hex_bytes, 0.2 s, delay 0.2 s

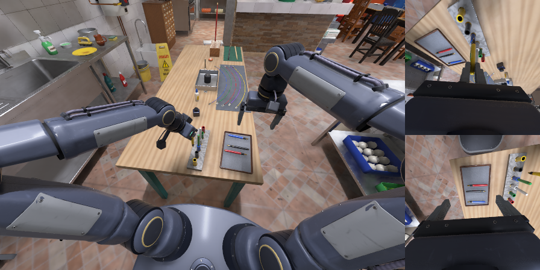R 199 364 352, 0 100 0, -98 0 18, 110. L -47 443 372, 33 86 38, -76 0 65, 10. Camera 638, 0 77 63, 100 0 0

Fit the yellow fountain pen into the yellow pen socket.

8008018008008008000008A3768819800800800FEE
